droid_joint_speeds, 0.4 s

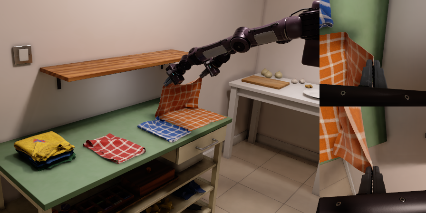R joints 73 5 -100 27 -29 -16 23, 806 -125 1005, 69 -2 -72, 72 -5 69, 2. L joints 76 2 -144 15 -14 14 53, 830 193 1003, 69 -6 -72, 72 -4 69, 2. Torso joints 904. Base. Camera -357 1559 1492, 63 -70 -33, -73 -68 4

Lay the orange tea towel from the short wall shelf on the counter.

[-0.09, 0.32, -0.22, 0.71, 0.10, -0.32, 0.32, 1.00, 0.07, 0.53, 0.65, 1.03, -0.14, -0.76, -0.58, 1.00, -0.002, 0.000, 0.000, 0.000]
